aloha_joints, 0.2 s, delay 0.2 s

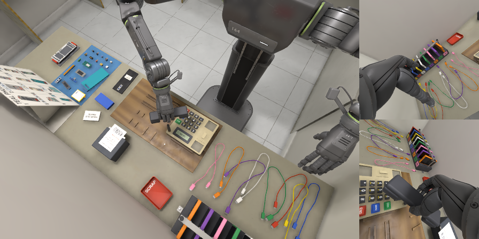R joints 89 51 -109 113 65 -37 26, 495 -120 1007, 0 0 -100, 68 73 0, 36, tips 12 13 105, 18 62 105, 3 63 105, -11 63 102, -24 58 92. L joints 129 89 -109 131 79 -77 43, 424 332 1208, 0 0 -100, -100 0 0, 81, tips 13 10 103, 18 -89 104, 3 -90 105, -11 -90 102, -24 -88 86. Torso joints 831. Base. Camera 711 111 1738, -28 -23 -93, -58 81 -3
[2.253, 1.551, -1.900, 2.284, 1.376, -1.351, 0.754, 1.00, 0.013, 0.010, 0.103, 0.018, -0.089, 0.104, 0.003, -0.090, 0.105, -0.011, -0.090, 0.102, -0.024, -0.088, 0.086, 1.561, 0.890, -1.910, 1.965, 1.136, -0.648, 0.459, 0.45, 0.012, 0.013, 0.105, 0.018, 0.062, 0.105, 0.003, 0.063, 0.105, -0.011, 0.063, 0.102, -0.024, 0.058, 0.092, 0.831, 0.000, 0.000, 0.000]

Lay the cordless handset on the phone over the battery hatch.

[2.255, 1.552, -1.899, 2.283, 1.379, -1.353, 0.753, 1.00, 0.013, 0.010, 0.103, 0.018, -0.089, 0.104, 0.003, -0.090, 0.105, -0.011, -0.090, 0.102, -0.024, -0.088, 0.086, 1.508, 0.544, -1.926, 1.818, 1.404, -0.561, 0.021, 0.27, 0.013, 0.037, 0.099, 0.017, 0.050, 0.102, 0.003, 0.056, 0.103, -0.010, 0.060, 0.102, -0.024, 0.058, 0.092, 0.830, 0.000, 0.000, 0.000]
